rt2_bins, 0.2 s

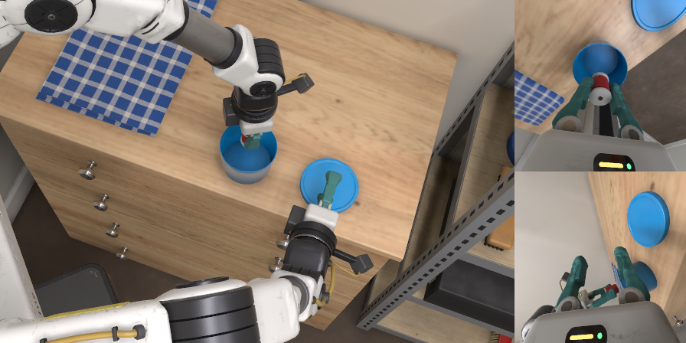R 604 -85 122, 67 67 -31, -22 -22 -95, 40. L 536 60 118, 0 0 -100, -25 -97 0, 19. Camera 275 -356 1078, 23 33 -91, 90 -43 7

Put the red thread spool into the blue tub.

0 128 128 128 128 128 128 112 129 128 109 128 128 128 254
